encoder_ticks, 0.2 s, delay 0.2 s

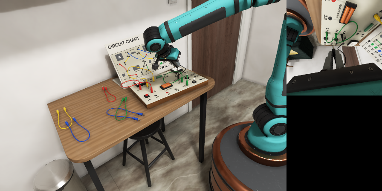R joints -72 -3 112 -32 98 123, 312 399 932, 37 -54 -75, 76 64 -9, 10. Base. Camera -513 671 1298, 85 -8 -52, -18 -97 -15
1228,2010,3324,1687,3160,3452,10,0,0,2048

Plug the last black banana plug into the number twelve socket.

1180,2068,3380,1664,3124,3618,0,0,0,2048
